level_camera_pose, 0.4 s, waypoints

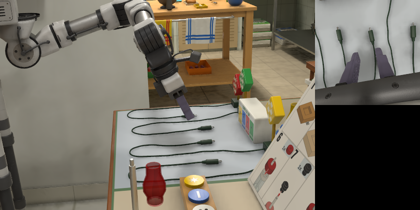R 61 403 1001, 40 91 5, 14 0 -99, 31. Camera 496, -2 35 94, 100 5 0
R515601500540591505514500401031

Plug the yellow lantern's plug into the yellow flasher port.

R521606498542591505514499401031
